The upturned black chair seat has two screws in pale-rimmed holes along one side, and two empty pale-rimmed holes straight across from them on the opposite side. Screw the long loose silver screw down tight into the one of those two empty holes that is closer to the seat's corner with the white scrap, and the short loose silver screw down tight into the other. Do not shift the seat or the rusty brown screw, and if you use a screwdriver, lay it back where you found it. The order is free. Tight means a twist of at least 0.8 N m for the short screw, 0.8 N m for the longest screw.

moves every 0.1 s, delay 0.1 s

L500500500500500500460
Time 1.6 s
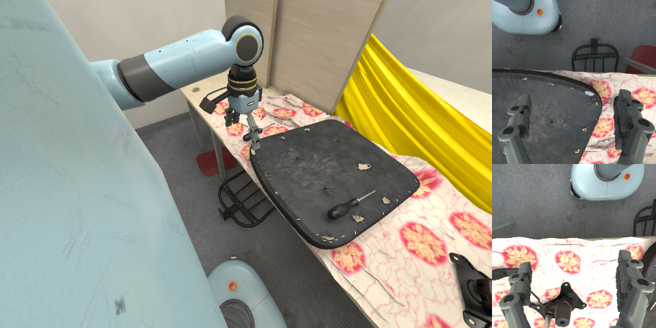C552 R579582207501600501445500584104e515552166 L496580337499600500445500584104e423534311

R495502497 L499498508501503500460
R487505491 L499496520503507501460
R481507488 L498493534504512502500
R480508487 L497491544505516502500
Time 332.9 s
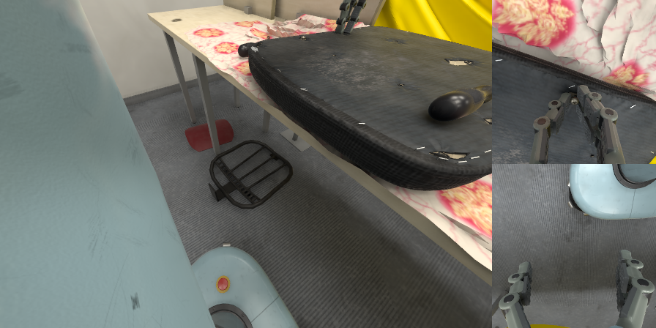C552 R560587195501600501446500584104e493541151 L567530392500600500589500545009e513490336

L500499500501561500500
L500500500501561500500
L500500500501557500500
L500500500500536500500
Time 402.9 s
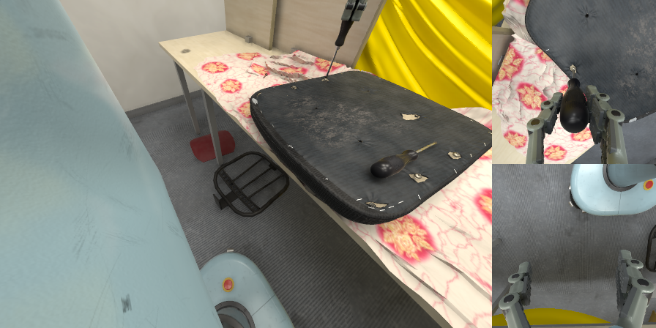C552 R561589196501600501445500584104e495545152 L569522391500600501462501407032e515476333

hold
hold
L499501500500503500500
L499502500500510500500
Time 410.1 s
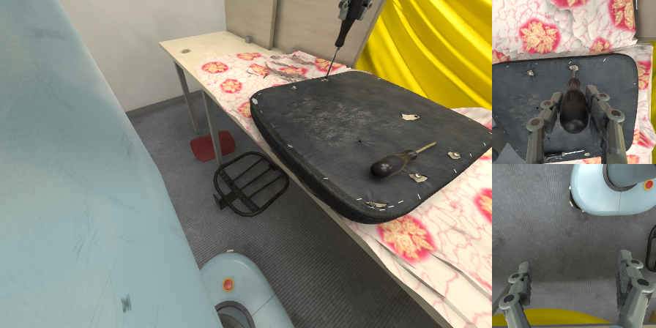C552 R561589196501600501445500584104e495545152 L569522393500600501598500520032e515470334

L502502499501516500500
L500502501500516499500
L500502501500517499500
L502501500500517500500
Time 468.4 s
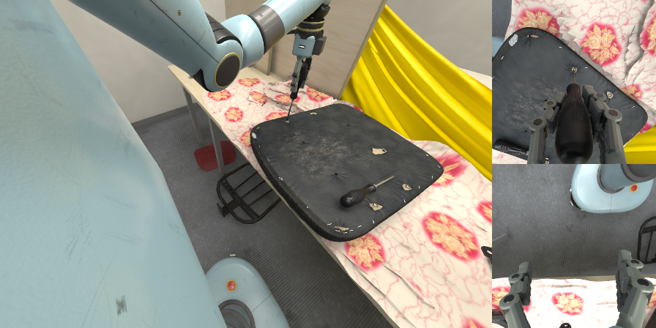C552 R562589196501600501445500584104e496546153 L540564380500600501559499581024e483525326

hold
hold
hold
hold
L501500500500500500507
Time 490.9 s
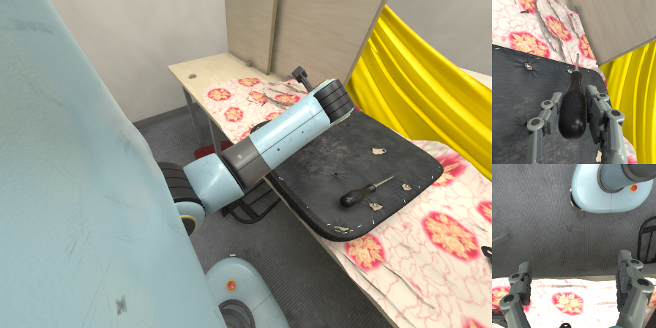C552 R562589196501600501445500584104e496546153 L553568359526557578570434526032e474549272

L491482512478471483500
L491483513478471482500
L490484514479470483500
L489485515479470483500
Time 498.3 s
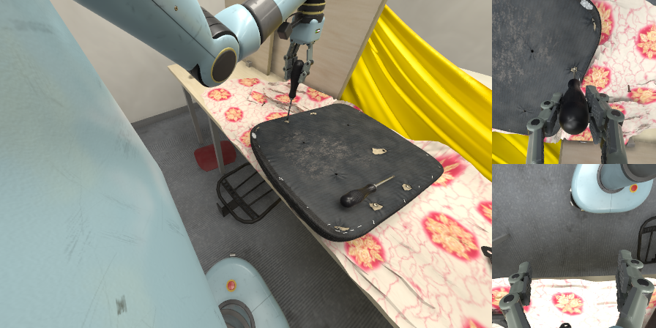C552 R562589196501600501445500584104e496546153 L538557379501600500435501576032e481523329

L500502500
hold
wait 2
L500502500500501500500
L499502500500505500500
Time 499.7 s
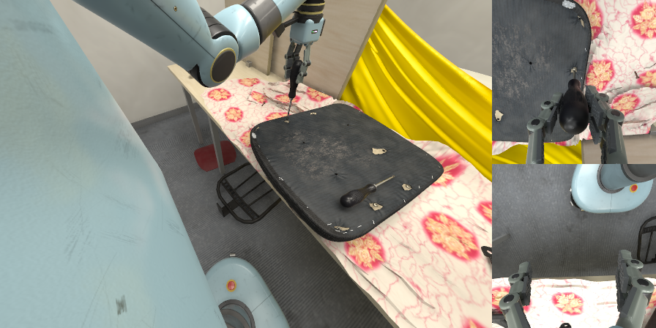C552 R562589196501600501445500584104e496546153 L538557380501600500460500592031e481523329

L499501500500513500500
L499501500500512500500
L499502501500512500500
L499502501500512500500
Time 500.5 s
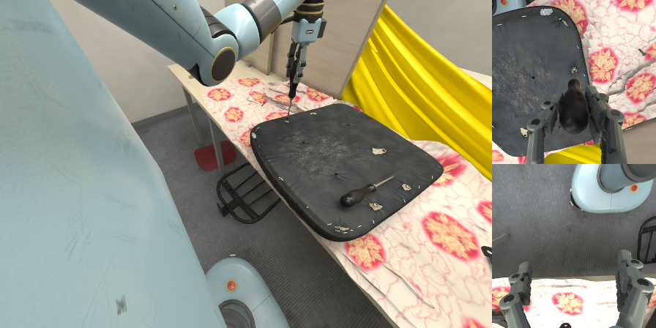C552 R562589196501600501445500584104e496546153 L537557380501600500495500600031e481523329

L499502500500512500500
L499502500500512500500
L499502501500512500500
L501502501500512501500
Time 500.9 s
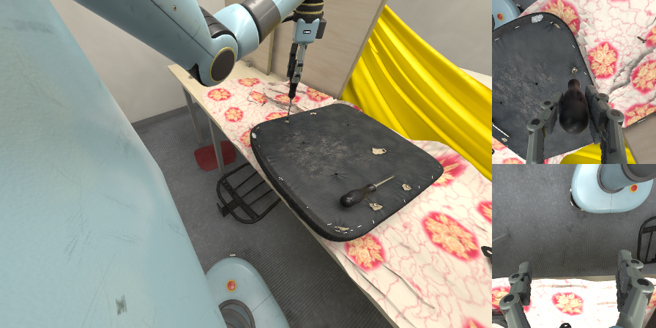C552 R562589196501600501445500584104e496546153 L537557380501600500512500599031e481523329

L501502501500512501500
L500501500500512500500
L500502500500511500500
L500502500500507500500
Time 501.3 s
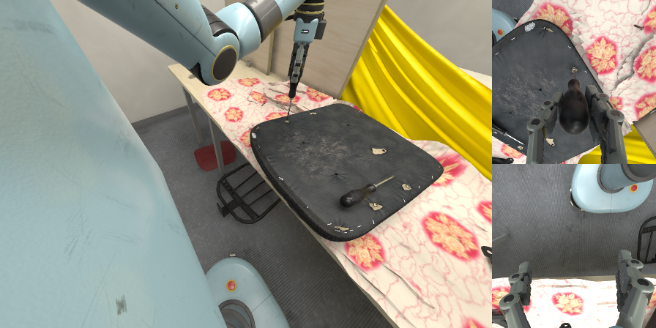C552 R562589196501600501445500584104e496546153 L537557380500600500527500596031e481523329

hold
hold
L500500500
L500498500500501500500
L500498500500507500500
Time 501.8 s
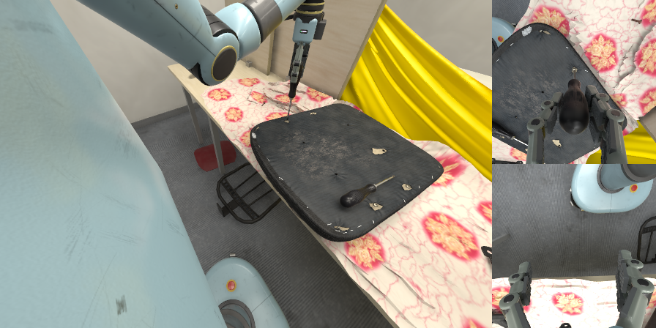C552 R562589196501600501445500584104e496546153 L537557380500600500533500594031e481523329

L500498501500515500500
L500498501500518500500
L500498501500519500500
L500499501500519500500
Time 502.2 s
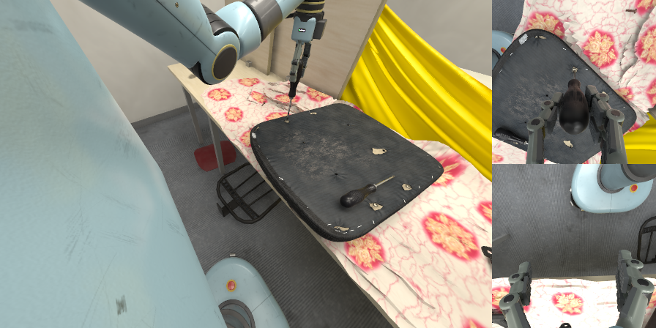C552 R562589196501600501445500584104e496546153 L537556381500600499552500585031e482522329

L500499501500517500500
L500499499501510500500
L500499499501504500500
L500500499
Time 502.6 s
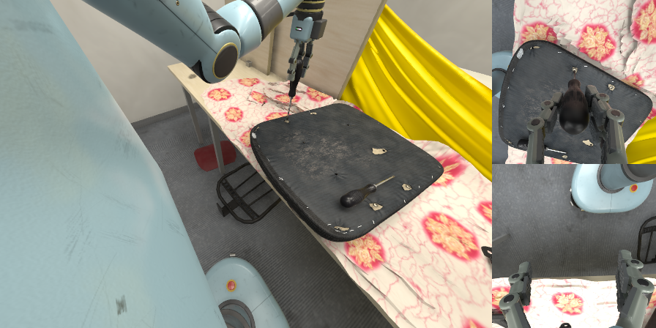C552 R562589196501600501445500584104e496546152 L537556381500600500568500574031e482522329

hold
hold
L500500499
L500501499
hold
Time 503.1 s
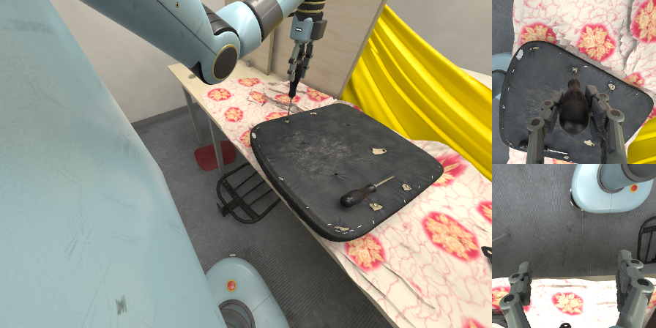C552 R562589196501600501445500584104e496546152 L538556381500600500568500573031e482522329

L500501500
L500502500
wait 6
L500501500500502500500
L500501500500506500500
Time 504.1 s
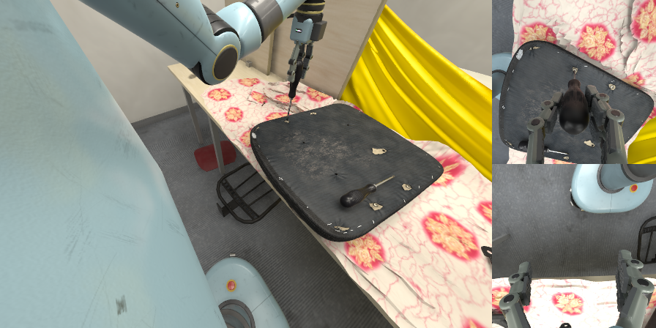C552 R562589196501600501445500584104e496546153 L538557381500600500568500573031e482523329

L500502500500508500500
L500502500500509500500
L500502500500510500500
L500502500500510500500
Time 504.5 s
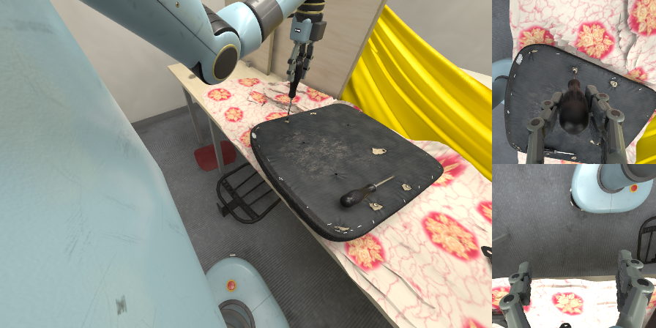C552 R562589196501600501445500584104e496546153 L538557381500600500577500564031e482522329

L500502501499509500500
L500501501499509500500
L500501500500510500500
L500502500500510500500
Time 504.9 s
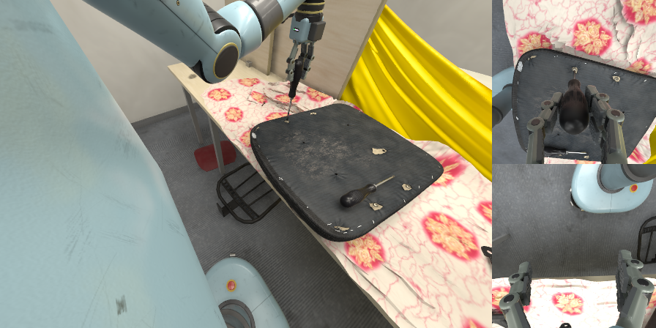C552 R562589196501600501445500584104e496546153 L538557381500600499585500553031e482522329

L500502500500510500500
L500502500500509500500
L500502500500507500500
L499502499500504500500
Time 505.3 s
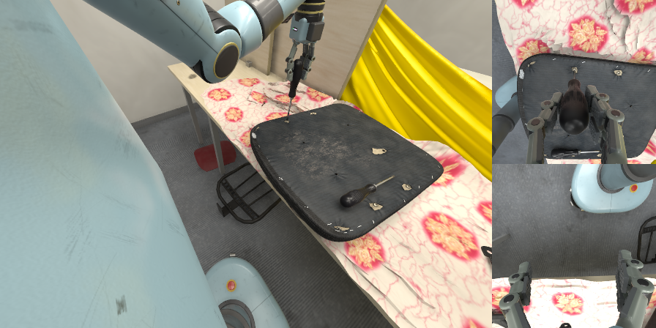C552 R562589196501600501445500584104e496546153 L538557381500600499591500542031e482522329

hold
hold
L500502500
hold
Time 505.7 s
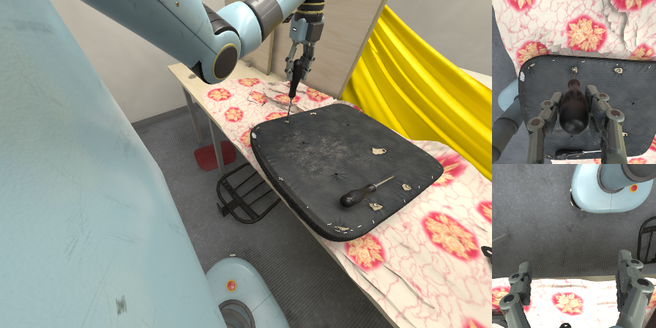C552 R562589196501600501445500584104e496546153 L538557381501600500592500539031e482522329

hold
L499502500
hold
L499501500
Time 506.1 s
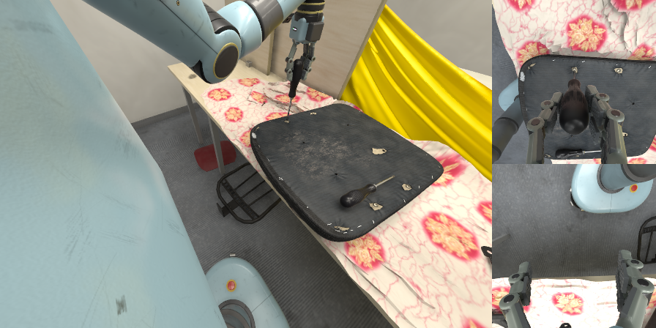C552 R562589196501600501445500584104e496546153 L538557381500600499592500539031e482522329

hold
L499501500500502500500
L499502501500506500500
L500501501500508501500
L500501501500509501500
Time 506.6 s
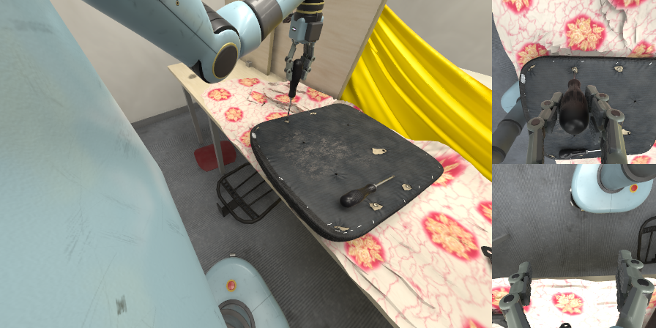C552 R562589196501600501445500584104e496546153 L538557382500600499595500532031e482522330

L499501500500509500500
L500501500500510500500
L500501500500510500500
L500501500500509500500
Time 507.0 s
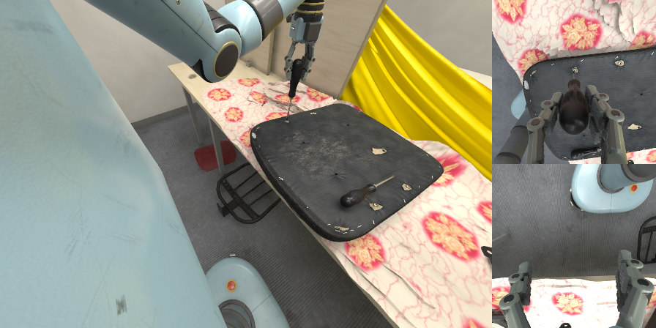C552 R562589196501600501445500584104e496546153 L538557382500600499598500519031e483522330

L499501499501509500500
L499501499501510500500
L501501500500510501500
L501501500500509501500
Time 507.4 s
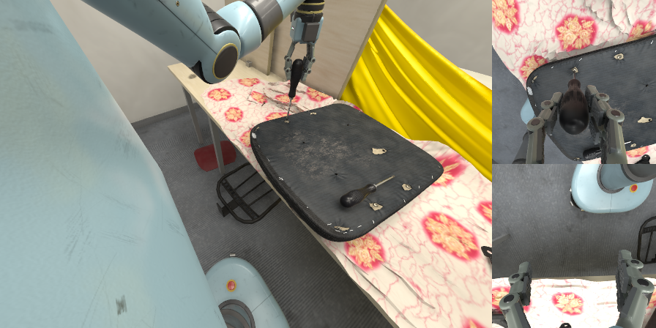C552 R562589196501600501445500584104e496546153 L538557382500600500600500505031e483522329

L501501500500509501500
L499501500500510500500
L499501500500510500500
L499501500500509500500
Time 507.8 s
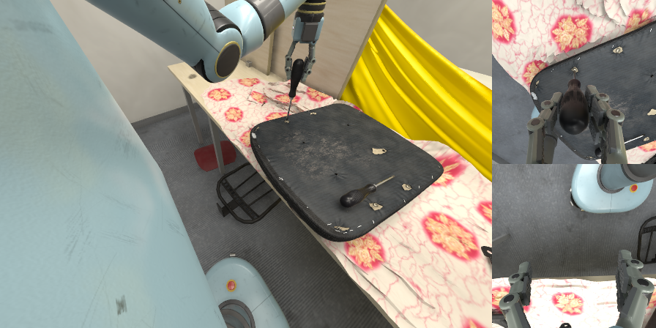C552 R562589196501600501445500584104e496546153 L538557382500600500600500491031e483522329

L500501500500509501500
L500501500500509501500
L499501500500510500500
L499501500500510500500
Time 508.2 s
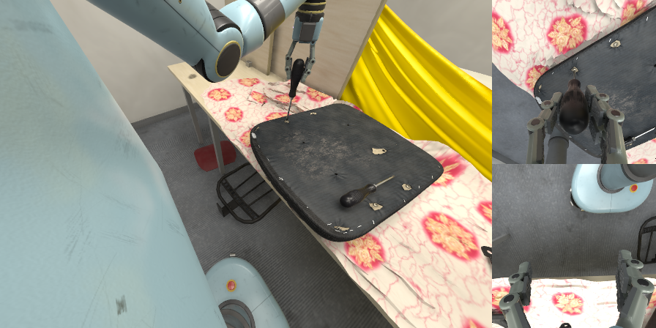C552 R562589196501600501445500584104e496546153 L539557382501600499597499477031e483522329

L500502500500509501500
L500501499501509501500
L500501499501509501500
L498501500500509500500
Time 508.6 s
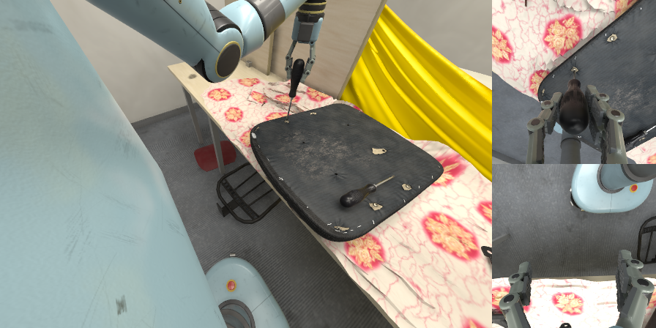C552 R562589196501600501445500584104e496546153 L539557382500600500593500464031e483522329

L498501500500510500500
L500501500500510501500
L501501500500507501500
hold
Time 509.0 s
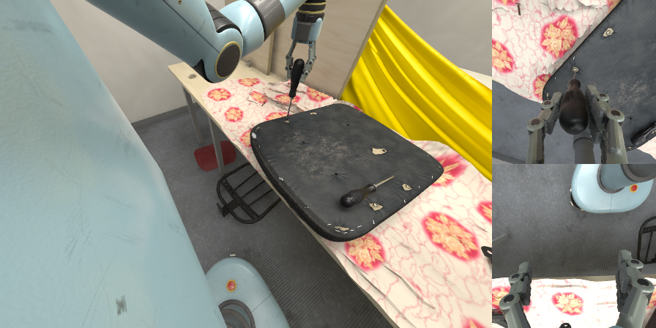C552 R562589196501600501445500584104e496546153 L539557382500600500588500452031e483522329

L499501500500501500500
hold
hold
L499498500
L498496500500496500500
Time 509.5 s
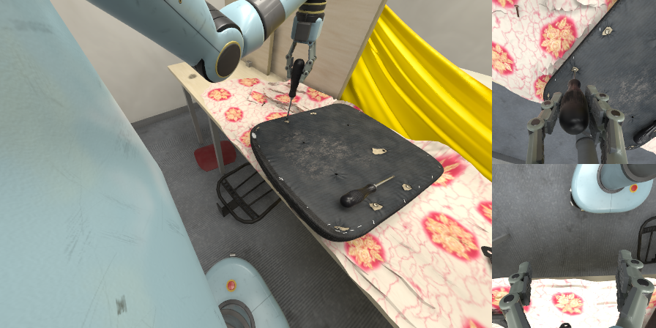C552 R562589196501600501445500584104e496546153 L539557382500600500587500451031e483522329

L498495500500479500500
L499495500500461500500
L498496499500452500500
L498497500499450500500
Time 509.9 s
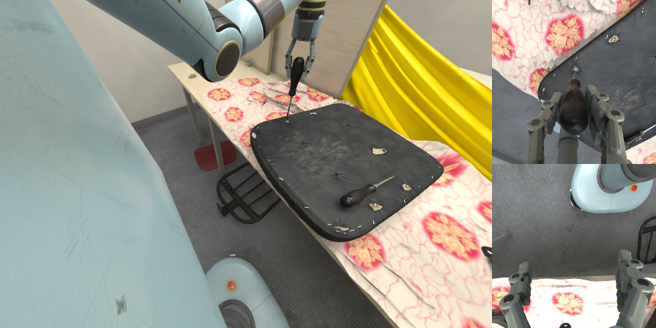C552 R562589196501600501445500584104e496546153 L538555382500600500599500488031e483521330

L498498499499450500500
L498497499499450500500
L499497497500450501500
L500497497500450501500
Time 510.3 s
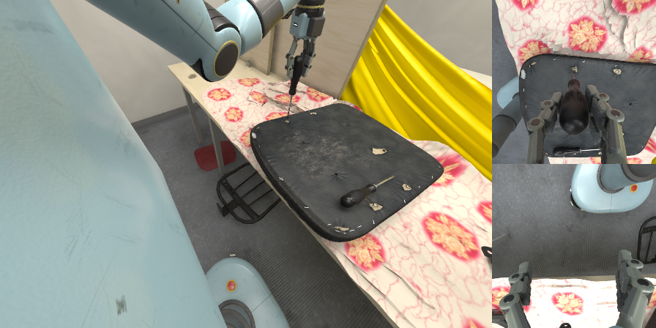C552 R562589196501600501445500584104e496546152 L537554381500600499581500558031e482522330

L499498499499450500500
L498499499499450499500
L500499497500450500500
L500499496500450500500
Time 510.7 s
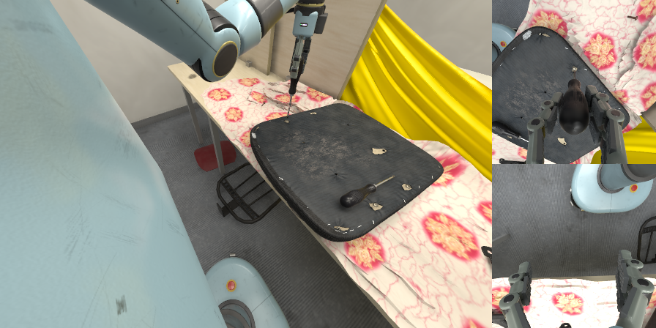C552 R562589196501600501445500584104e496546152 L537554381500600499521501598031e482522329

L501499498499450500500
L501499499499450500500
L501499500499450500500
L502499498500453500500
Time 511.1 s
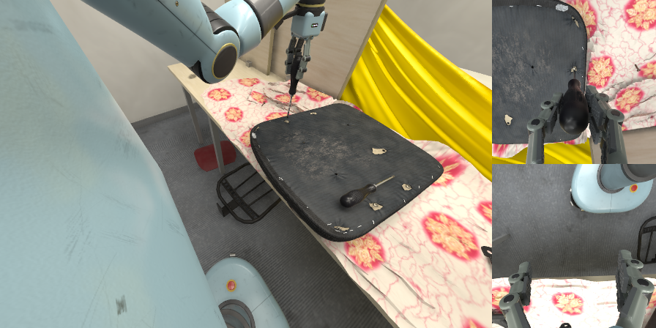C552 R562589196501600501445500584104e496546152 L537554380500600499458501591031e482522329

L501499498500470500500
L500499499500489500500
hold
L500500500500500500500
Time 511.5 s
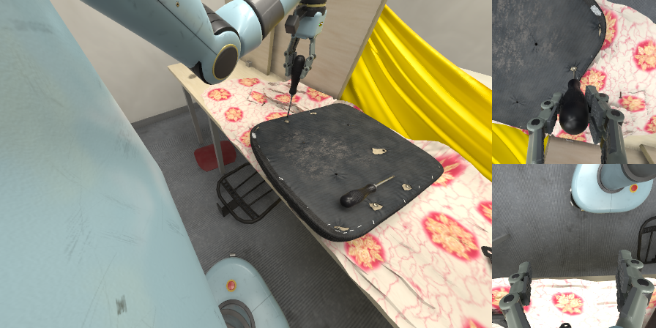C552 R562589196501600501445500584104e496546153 L538554379500600499423501563031e482522329

L500500500500499500500
L501501500500493500500
L501502499500486500500
L501503499500483500500
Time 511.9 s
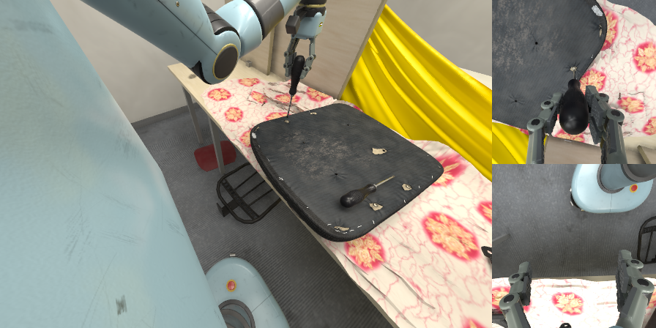C552 R562589196501600501445500584104e496546153 L538554380500600499418501558031e482522329

L500503499500483500500
L501503499500483500500
L501503499500484500500
L500502499500490500500
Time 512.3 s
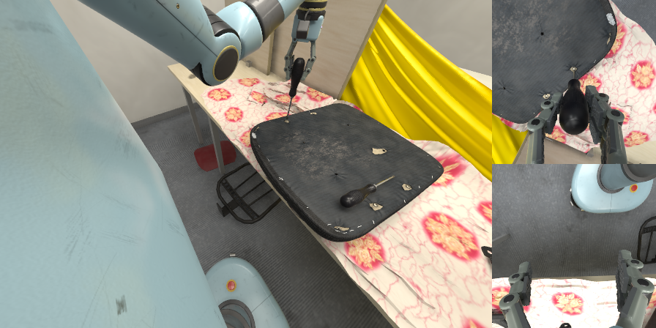C552 R562589196501600501445500584104e496546153 L539556379500600500406500535031e482523328

hold
hold
hold
L500500500
L500501499
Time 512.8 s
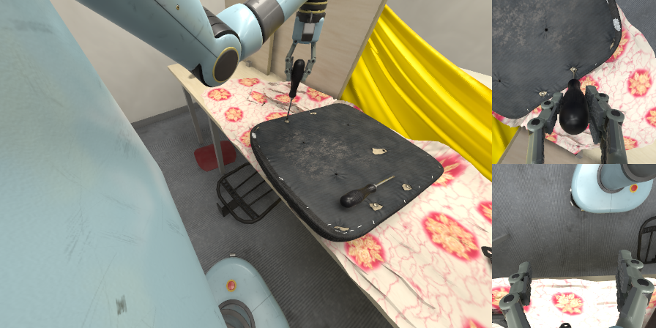C552 R562589196501600501445500584104e496546153 L538556379500600500404500529031e482523328

L500502499
L500503499
L500503500
L500503500
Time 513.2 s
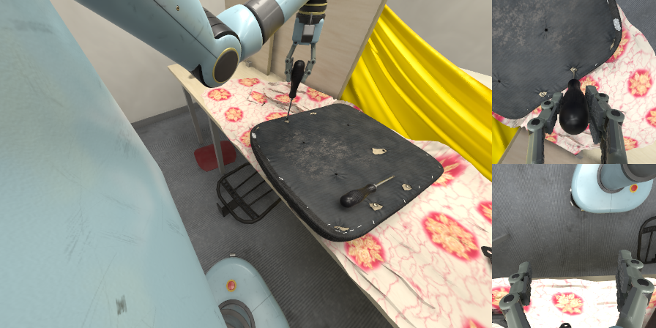C552 R562589196501600501445500584104e496546153 L539557379500600500404500529031e482523328

L500503499500501500500
L500503500500504500500
L500503501499507500500
L500502501499507500500
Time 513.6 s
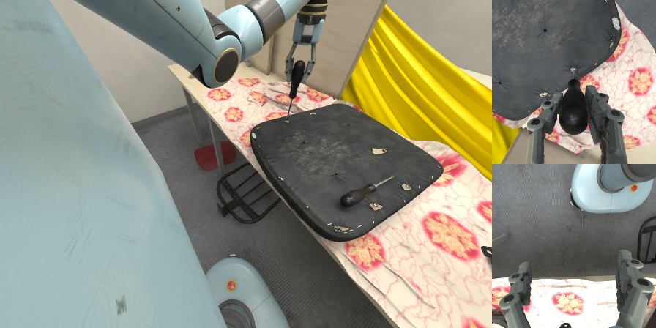C552 R562589196501600501445500584104e496546153 L539557379500600500406500534031e483523328

L500502500500507500500
L498503500500507499500
L498502499500507499500
L499502500500508500500
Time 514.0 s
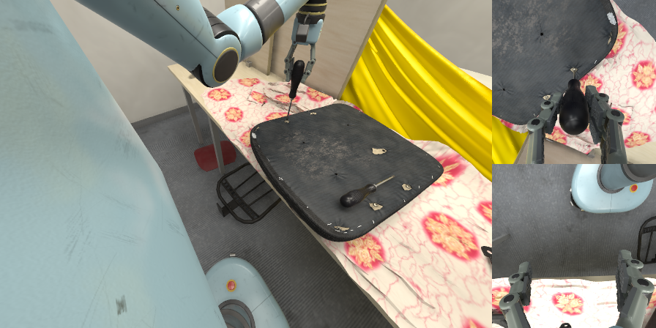C552 R562589196501600501445500584104e496546153 L538557379501600500410501544031e482523328

L501502500500508501500
L499502500500507500500
L499503500500508500500
L499503500500510500500
